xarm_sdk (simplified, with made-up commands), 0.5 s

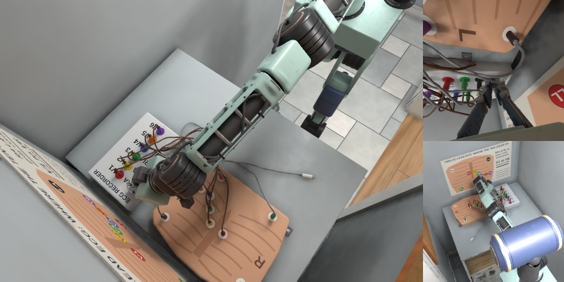R 797 -136 76, 24 -53 -81, 92 39 2, 10. Base. Camera 800 171 828, -28 -28 -92, -61 79 -5
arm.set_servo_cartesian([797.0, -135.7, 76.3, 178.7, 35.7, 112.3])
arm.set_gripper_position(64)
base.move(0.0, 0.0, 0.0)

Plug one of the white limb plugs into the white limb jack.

arm.set_servo_cartesian([797.3, -135.8, 72.1, 179.2, 34.7, 112.6])
arm.set_gripper_position(0)
base.move(0.1, 0.1, 0.0)
